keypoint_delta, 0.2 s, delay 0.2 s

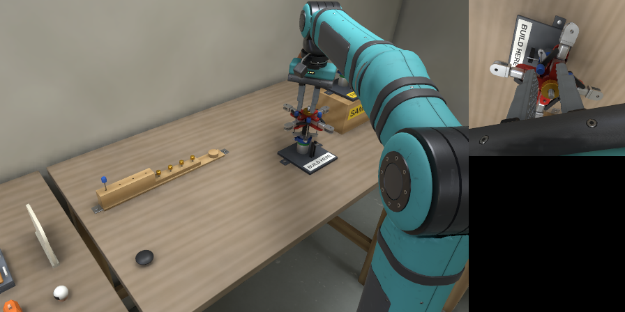R 201 469 876, -1 100 1, -94 -2 33, 23. Camera 1499, 1 59 81, 100 -2 0

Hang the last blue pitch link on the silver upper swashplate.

R396484459508501497495501503
